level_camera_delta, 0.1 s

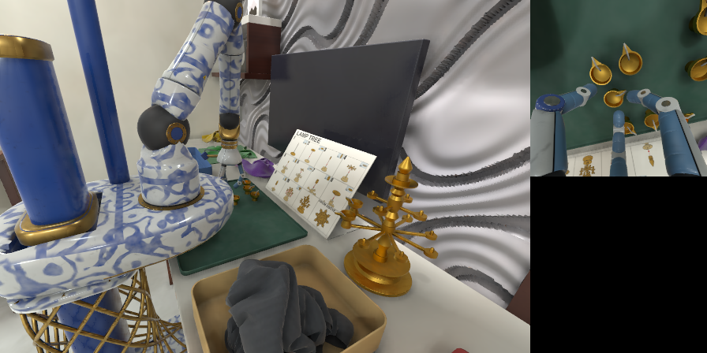R -124 392 840, -2 100 -4, 39 4 92, 44, tips 0 -43 147, 20 11 147, -20 12 147. Base. Camera 1255, 1 39 92, 100 -4 0

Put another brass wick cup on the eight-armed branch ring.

R463513518504496499501t500499500i501501500m500500500 B500500500
